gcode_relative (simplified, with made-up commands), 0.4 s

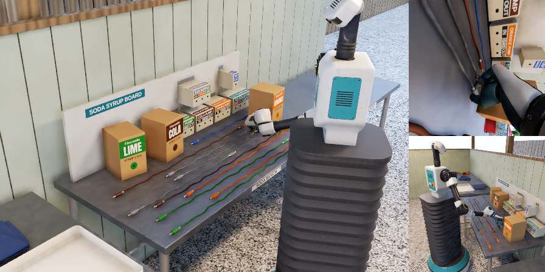R 303 -607 14, -32 -59 -74, 87 -50 3, 9, tips 14 30 125, 15 63 125, 6 44 74, -10 40 66, -22 40 59. Base. Camera 210 1594 1053, 15 -88 -44, -98 -17 1

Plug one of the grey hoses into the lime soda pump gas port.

G91 G1 X-0.4 Y-0.3 Z-3.8 A0.0 B0.0 C0.0 S8.8
